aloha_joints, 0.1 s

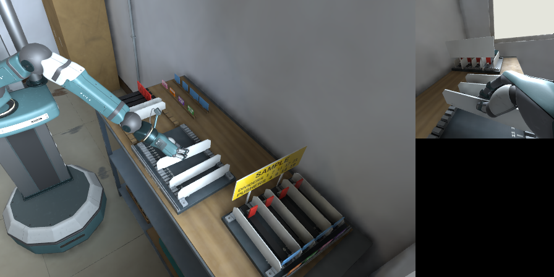R joints -40 51 77 -5 61, 632 533 109, 4 73 -68, 100 -7 -1, 0, tips 15 40 124, 24 53 125, 6 52 125. Torso joints 589. Base. Camera 1252 124 948, -53 45 -72, 59 81 7
[-0.702, 0.897, 1.351, -0.091, 1.067, 0.00, 0.015, 0.040, 0.124, 0.024, 0.053, 0.125, 0.006, 0.052, 0.125, 0.589, 0.000, 0.000, 0.000]

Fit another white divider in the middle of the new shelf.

[-0.704, 0.894, 1.370, -0.124, 1.049, 0.00, 0.016, 0.054, 0.118, 0.022, 0.047, 0.122, 0.006, 0.045, 0.121, 0.589, 0.000, 0.000, 0.000]
